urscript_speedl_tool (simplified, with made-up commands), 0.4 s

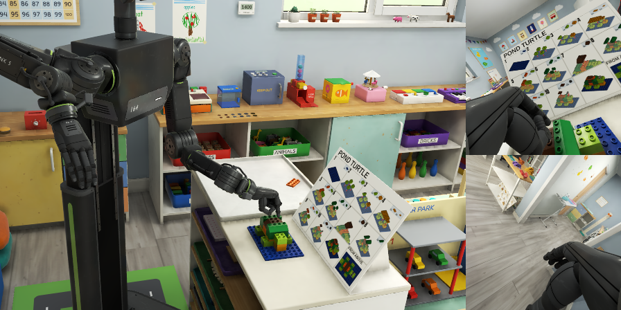R -301 489 991, 0 100 0, 63 1 -78, 81, tips 13 -10 103, 18 89 104, 3 90 105, -11 90 102, -24 88 86. L 175 807 1398, 40 91 -9, -82 31 -48, 0, tips 17 -37 75, 14 -48 107, 5 -36 68, -8 -34 55, -19 -33 50. Base. Camera 910, 2 40 92, 100 -5 0

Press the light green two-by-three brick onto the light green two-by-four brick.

right: speedl(in_tool([0.000, 0.000, 0.000, 0.00, 0.00, 0.00]), a=5)
right: rq_move(0)
right: set_thumb([0.000, 0.000, 0.000])
right: set_index([0.000, 0.000, 0.000])
right: set_middle([0.000, 0.000, 0.000])
right: set_ring([0.000, 0.000, 0.000])
right: set_little([0.000, 0.000, 0.000])
left: speedl(in_tool([0.000, 0.000, 0.000, 0.00, 0.00, 0.00]), a=5)
left: rq_move(0)
left: set_thumb([-0.010, 0.102, 0.034])
left: set_index([0.014, -0.069, -0.010])
left: set_middle([0.003, -0.114, 0.064])
left: set_ring([0.000, 0.000, 0.000])
left: set_little([0.002, 0.000, 0.000])
set_base([0.000, 0.000, 0.000])
